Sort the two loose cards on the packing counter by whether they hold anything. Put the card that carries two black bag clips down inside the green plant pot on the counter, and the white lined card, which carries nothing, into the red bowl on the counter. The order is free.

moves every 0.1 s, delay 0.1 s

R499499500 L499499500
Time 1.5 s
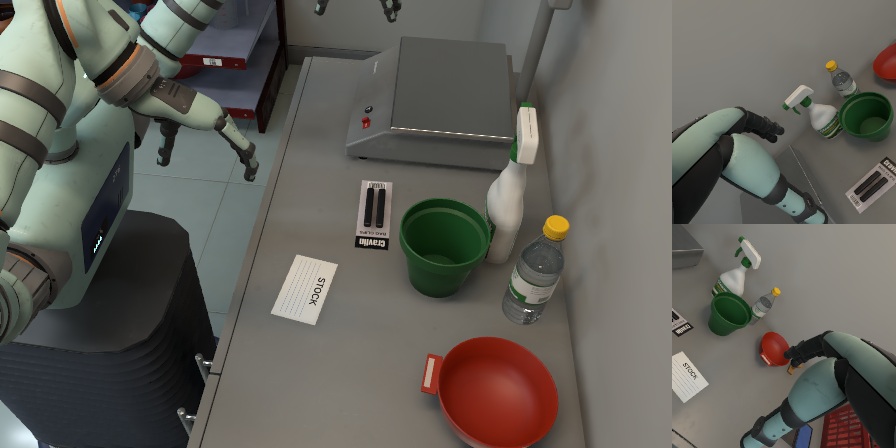C549 R462613374500600500599500486081t513490603i518589604m503590605e415600313 L505606441500600500401500514080t513510603i518411604m503410605e458606499

R498496500 L498496500
R496490500e494491501 L496490501500500499500e495490500
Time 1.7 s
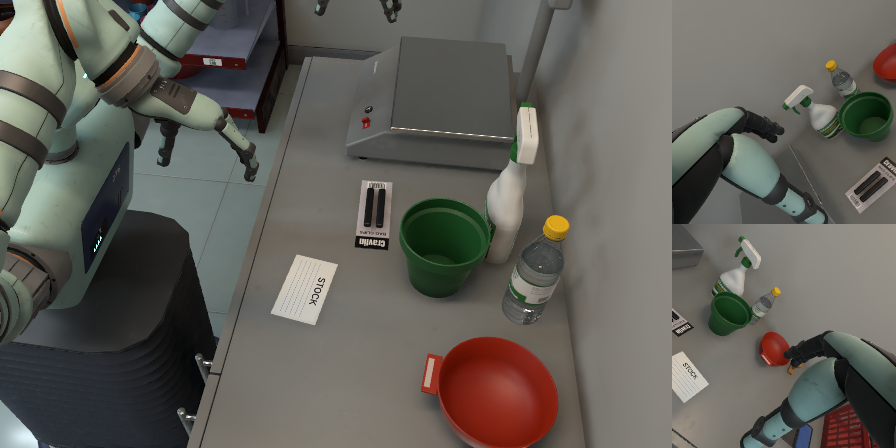C549 R462613374500600500599500486081t513490603i518589604m503590605e415600313 L505606441500600500401500514080t513510603i518411604m503410605e458606499

R495484501500500499500e489481501 L495483501e491481501
R495478501e489476501 L494477501e491475500
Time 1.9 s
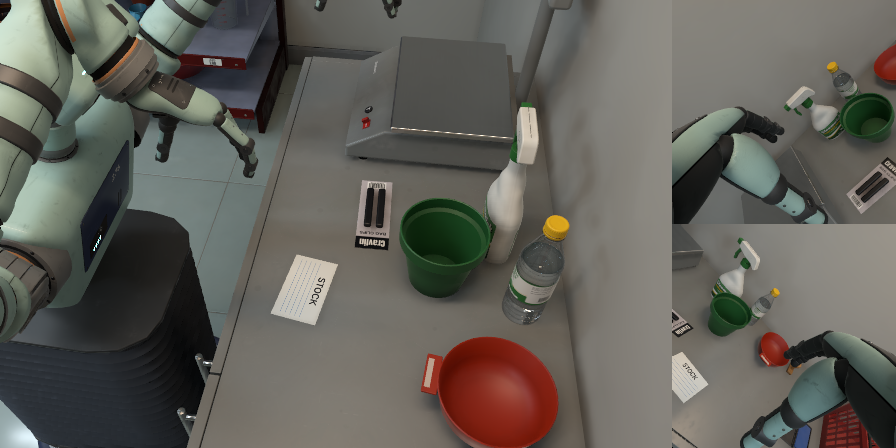C549 R462611374500600500599500486081t513490603i518589604m503590605e414598313 L505603441500600500401500514080t513510603i518411604m503410605e456604499

R496475501e491474502 L495474501e492474497
R498473500e492474504 L498472500e492474495
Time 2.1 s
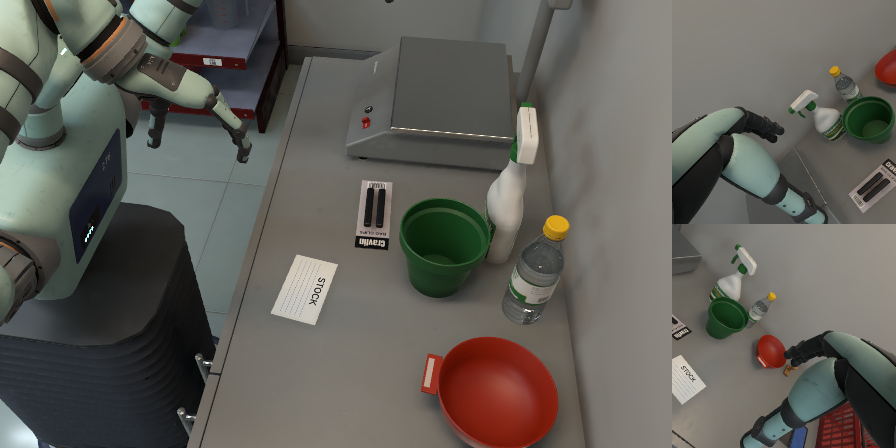C549 R460605374501600500599499486081t513490603i518589604m503590605e411592314 L504597441501600500401501514080t513510603i518411604m503410605e453598499

R500476500e493476503 L501476499e494476496
R501478500e494477502 L502479500e495478497
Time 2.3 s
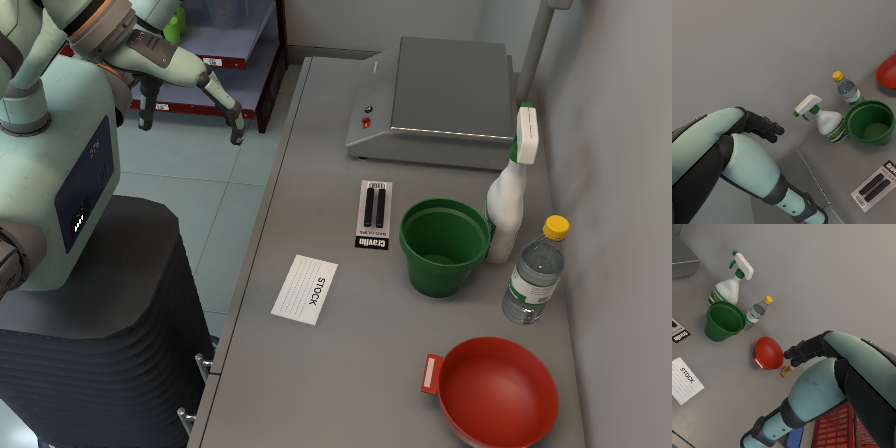C549 R460599374501600500599499486081t513490603i518589604m503590605e408586314 L503591441500600500401500514080t513510603i518411604m503410605e451591498

R501478500e494478502 L500479500e495478498
R499480500e495479501 L498481500e496480499
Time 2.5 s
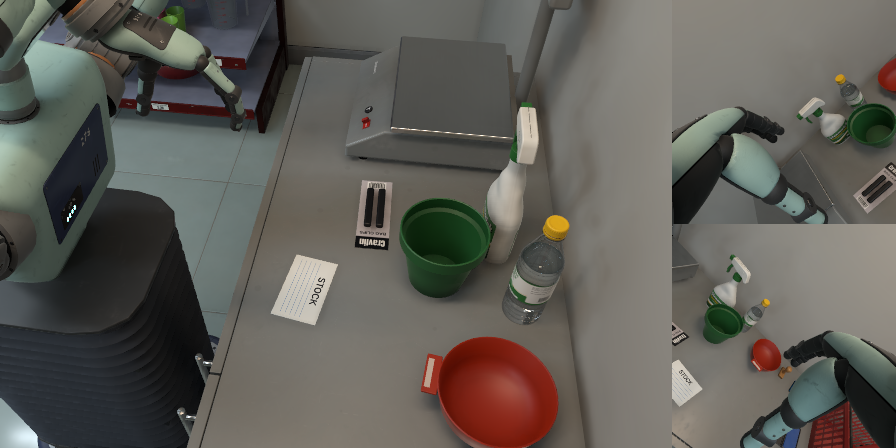C549 R461594374500600500599500486081t513490603i518589604m503590605e407581315 L504586441500600500401500514080t513510603i518411604m503410605e450586497

R498479500e495479501 L498479500500500499500e496480498
R499480500e496479501 L499479500e496480498
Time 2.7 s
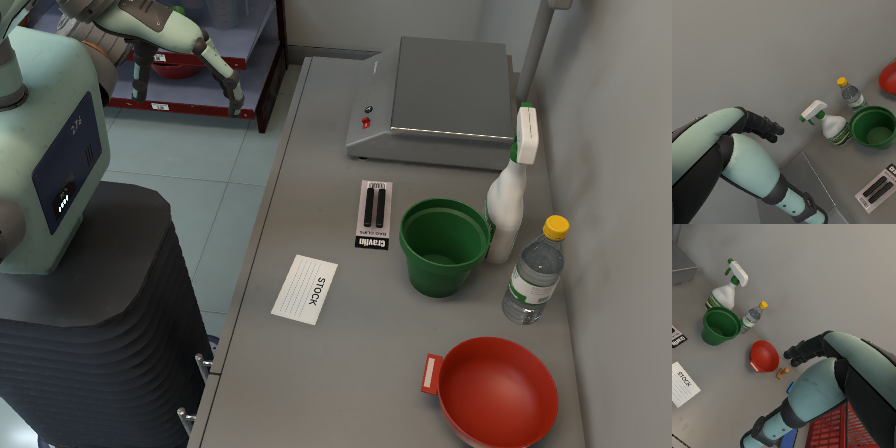C549 R461590374500600500599500486081t513490603i518589604m503590605e405576316 L504582441500600500401500514080t513510603i518411604m503410605e448581497

R500480500e497479502 L500479500e497480497
R500478500e496478502 L501479500e497480496
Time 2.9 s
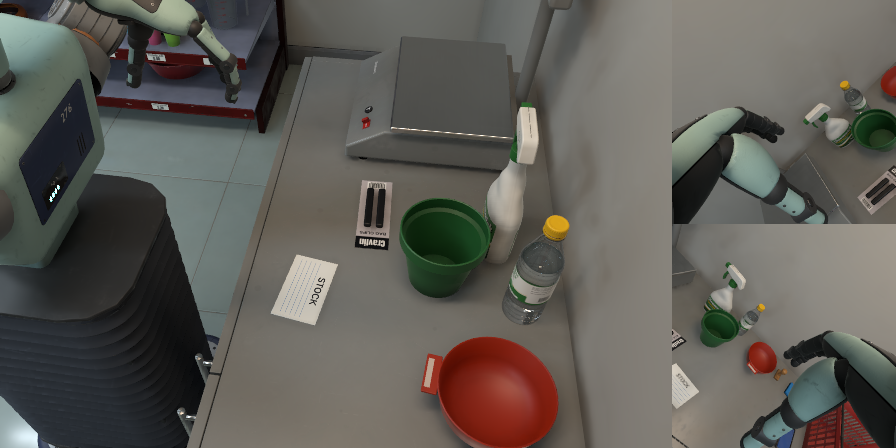C549 R460586374500600500599500486081t513490603i518589604m503590605e404571316 L504577441501600500401501514080t513510603i518411604m503410605e447576497

R500479500e496479502 L500480500e497480496
R500481500e497480502 L500481500e498481497
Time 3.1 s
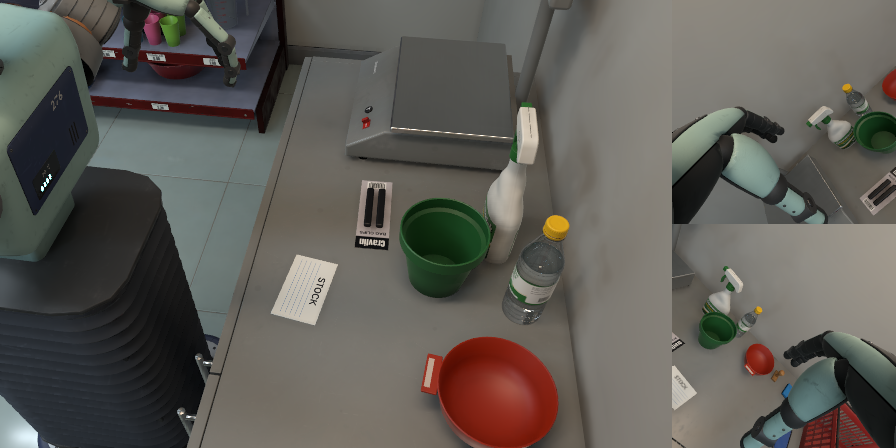C549 R461581374501600500599499486081t513490603i518589604m503590605e403566316 L504573441501600500401501514080t513510603i518411604m503410605e446572496

R500481500e498480502 L500481500e498482497
R500481500e498480502 L500482500500500501500e499482497
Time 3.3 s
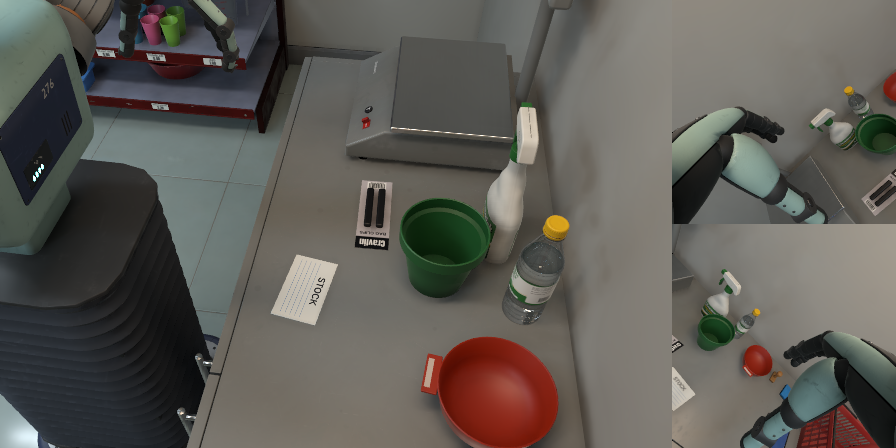C549 R461577374500600500599500486081t513490603i518589604m503590605e402561317 L504569441501600500401501514080t513510603i518411604m503410605e445567495

R500485500e499481500 L500485500e499483499
R500491500500500500500e500486500 L501491500e500488501
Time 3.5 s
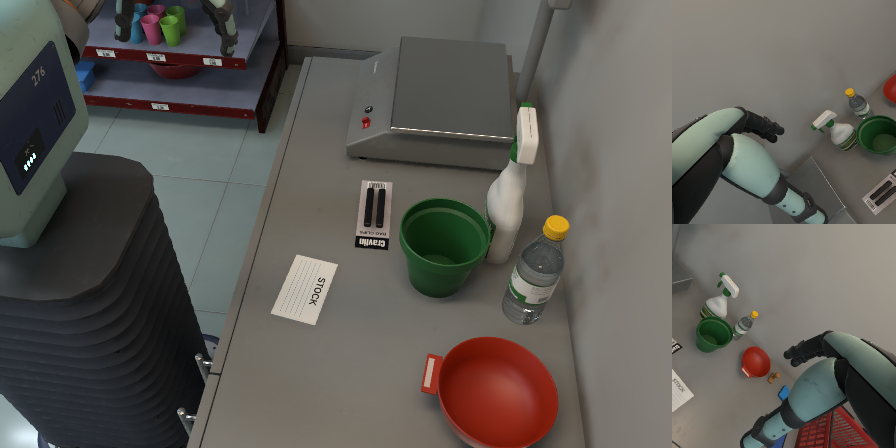C549 R461573374500600500599500486081t513490603i518589604m503590605e401556317 L505565441500600500401500514080t513510603i518411604m503410605e445563494

R500497500e501495500
L500499501
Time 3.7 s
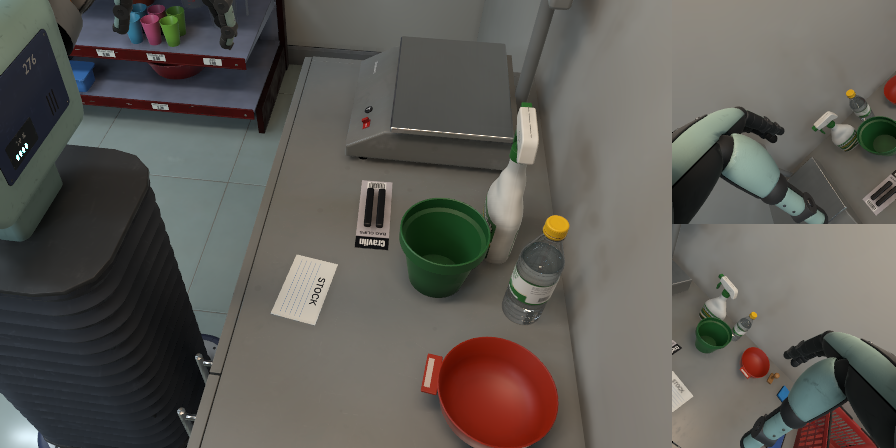C549 R461572374500600500599500486081t513490603i518589604m503590605e401553317 L505564440500600500401500514080t513510603i518411604m503410605e445560495

R500498500
R499497500500500500500
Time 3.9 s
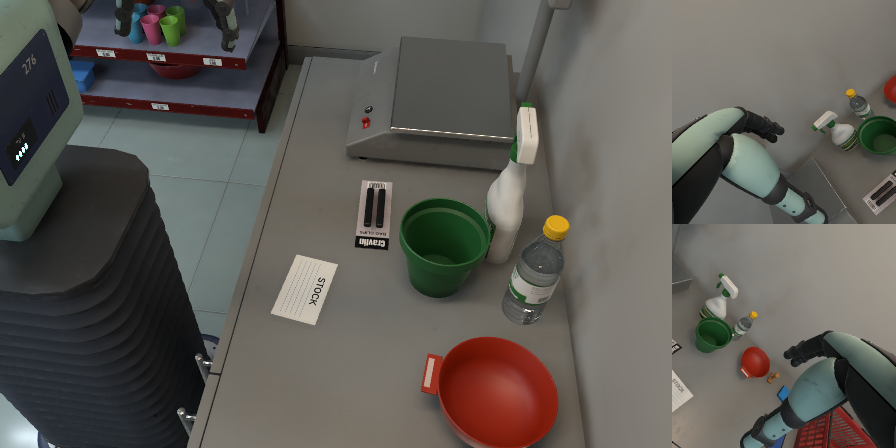C549 R462572374500600500599500486081t513490603i518589604m503590605e401553317 L505565441500600500401499514080t513510603i518411604m503410605e445560495

hold
R498500501
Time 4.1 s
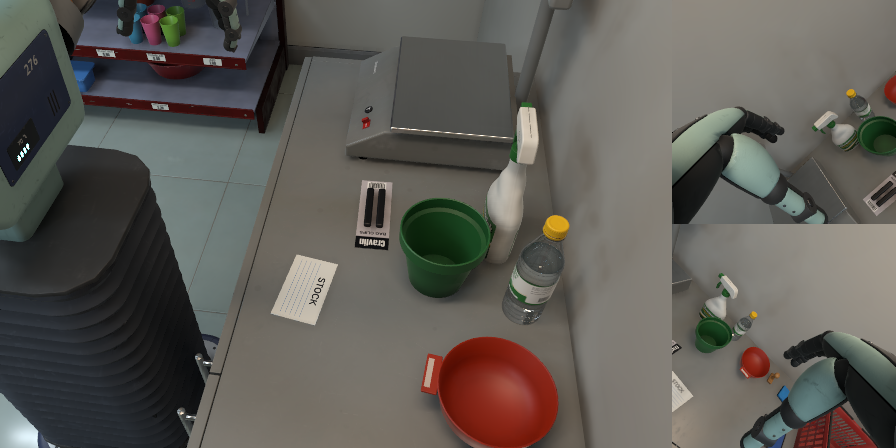C549 R462572374500600500599500486081t513490603i518589604m503590605e401553317 L506565441500600500401500514080t513510603i518411604m503410605e445560495

R500510503
R503522505
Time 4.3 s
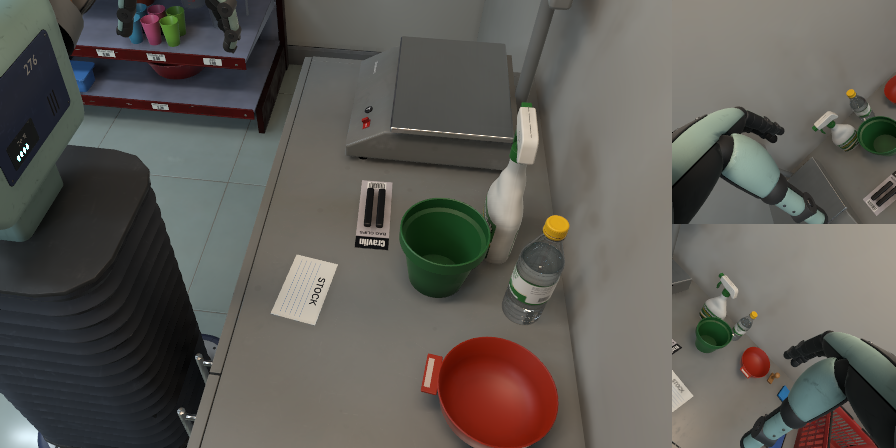C549 R462573374500600500599500486081t513490603i518589604m503590605e401553317 L505564441500600500401500514080t513510603i518411604m503410605e445560495

R506534507
R508542508500499500500
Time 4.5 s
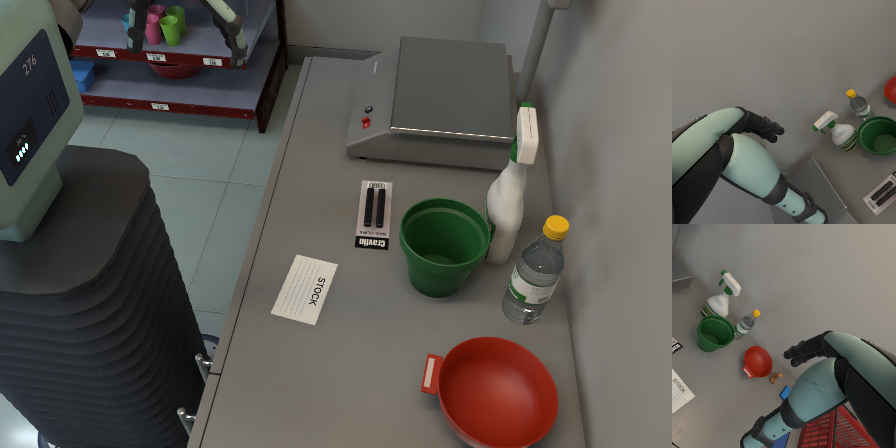C549 R463580375500600500599500486081t513490603i518589604m503590605e402554316 L505564441500600500401500514080t513510603i518411604m503410605e445560495

R509546508
R509546509
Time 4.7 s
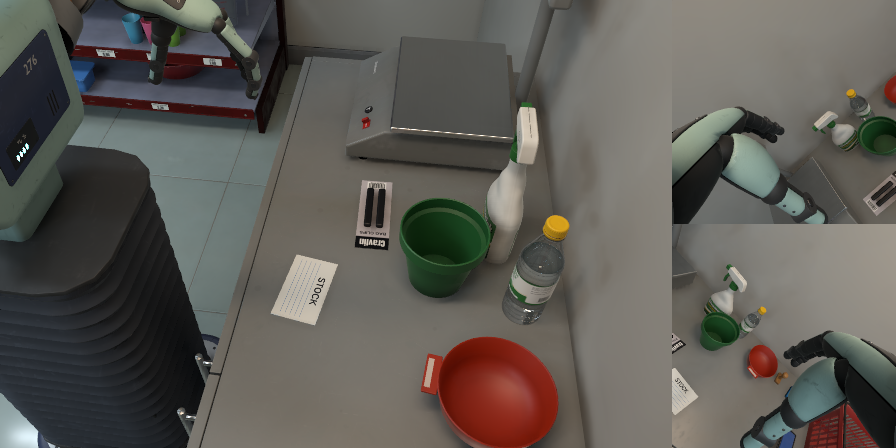C549 R466590377500600499599500486081t513490603i518589604m503590605e405557315 L505564441500600500401500514080t513510603i518411604m503410605e445560495

R508546509
R508547509500499499500
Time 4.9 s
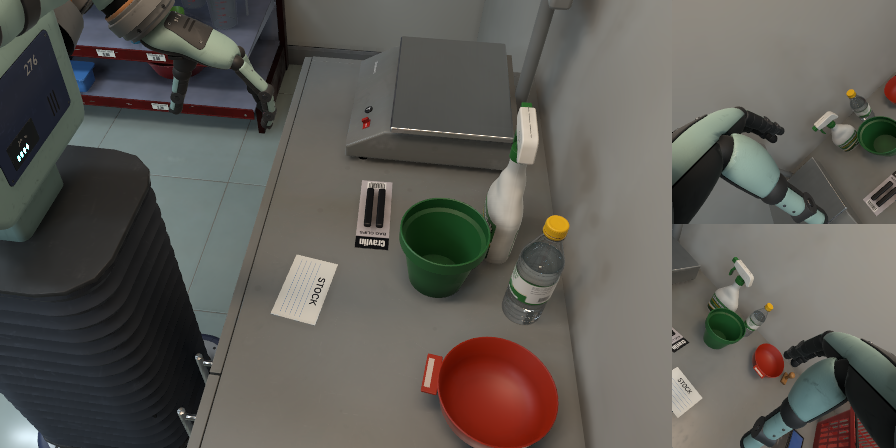C549 R468601379500600499599500487081t513490603i518589604m503590605e409559315 L505564441500600500401500514080t513510603i518411604m503410605e445560495

R508547509
R508546509
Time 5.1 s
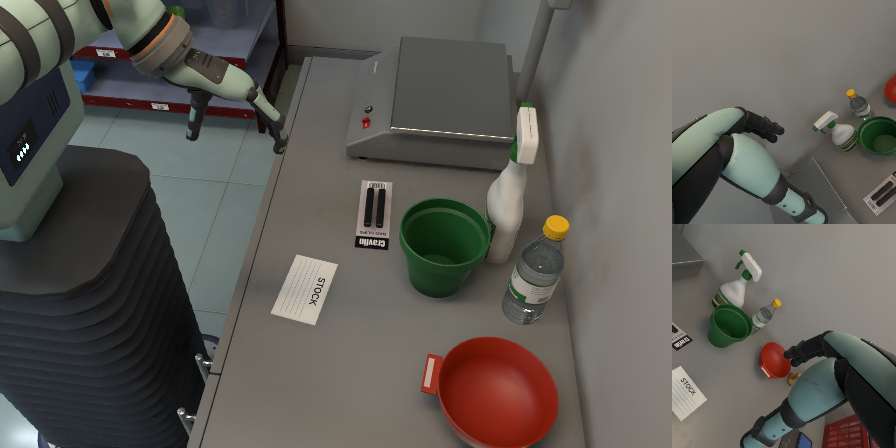C549 R470612381501600499599499487081t513490603i518589604m503590605e414562316 L505564441500600500401500514080t513510603i518411604m503410605e445560495

R508546509501499500500
R509546509
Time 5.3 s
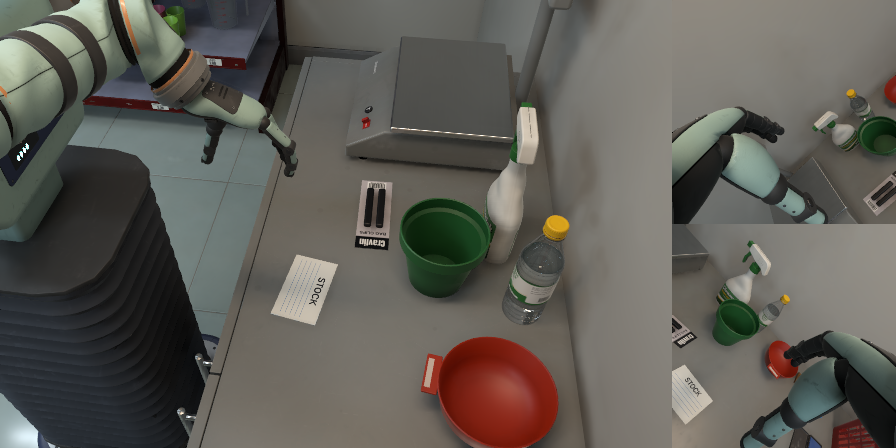C549 R472623383500600499599499488081t513490603i518589604m503590605e419566317 L505564441500600500401500514080t513510603i518411604m503410605e445560495

R509547509
R508547509
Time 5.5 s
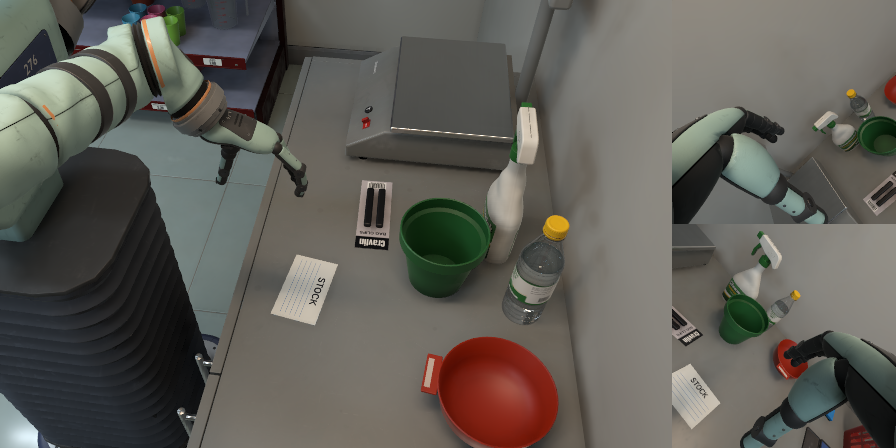C549 R475634385500600500599500488081t513490603i518589604m503590605e425570319 L505564441500600500401500514080t513510603i518411604m503410605e445560495

R508546509500499499500
R508546508
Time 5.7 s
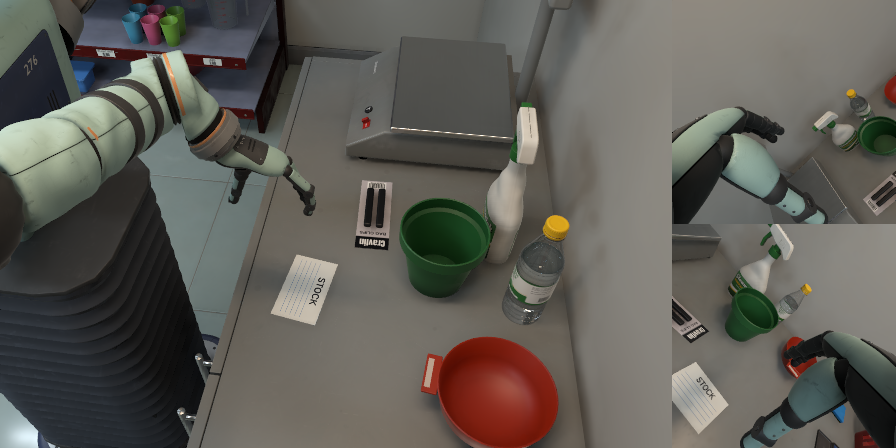C549 R477645387500600500599500488081t513490603i518589604m503590605e430576321 L505564441500600500401500514080t513510603i518411604m503410605e445560495

R509547508
R509547508
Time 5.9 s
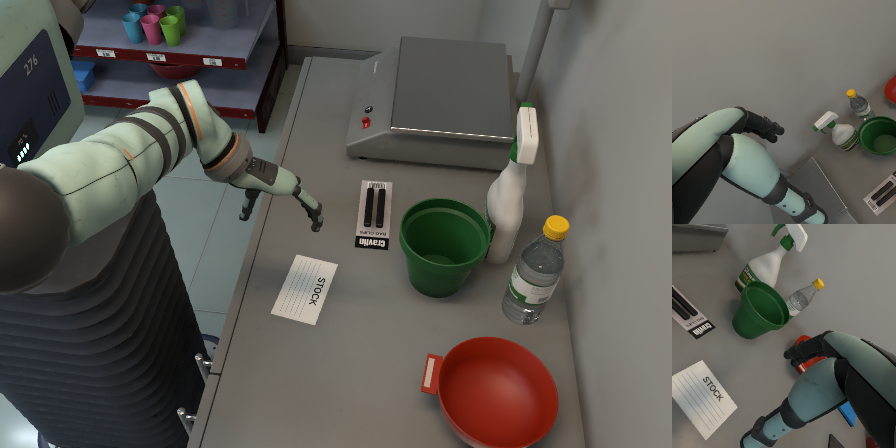C549 R479656389501600500599499489081t513490603i518589604m503590605e436582324 L505564441500600500401500514080t513510603i518411604m503410605e445560495

R509546509500499499500
R508546508
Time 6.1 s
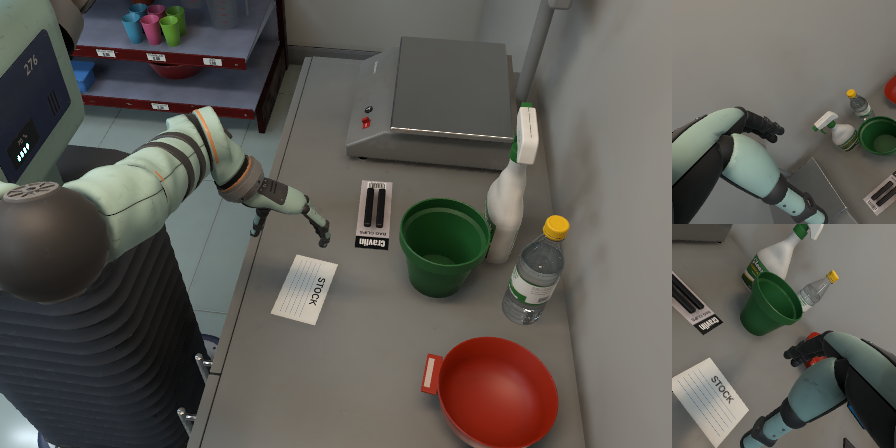C549 R481667391500600500599500489081t513490603i518589604m503590605e440590326 L505564441500600500401500514080t513510603i518411604m503410605e445560495

R507547507
R507547506
